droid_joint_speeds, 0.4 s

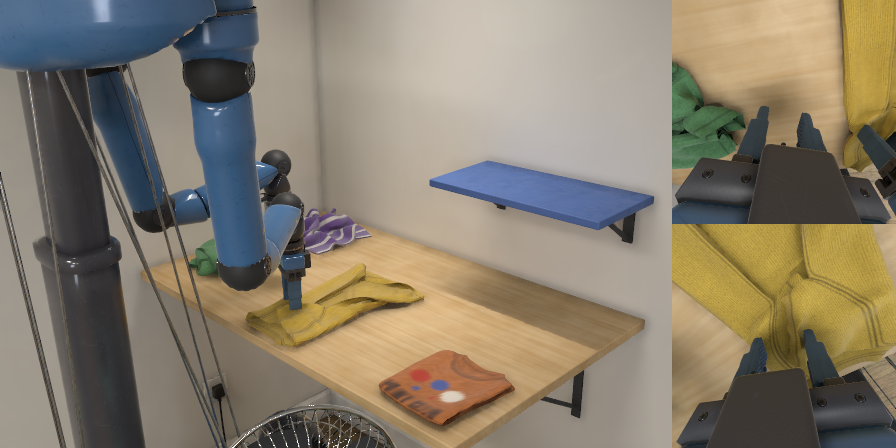R joints -37 1 96 0 -97 62, 366 4 38, 0 0 -100, -42 -91 0, 48. L joints -8 5 100 0 -106 -12, 460 160 91, 0 0 -100, -34 -94 1, 37. Torso joints 719. Base. Camera -616 -1298 815, 61 71 -34, 75 -66 -4

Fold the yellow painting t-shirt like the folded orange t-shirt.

[-0.02, 0.04, 0.01, 0.00, -0.05, 0.02, 0.49, 0.00, 0.00, 0.00, 0.00, 0.00, 0.00, 0.61, 0.000, 0.000, 0.000, 0.000]
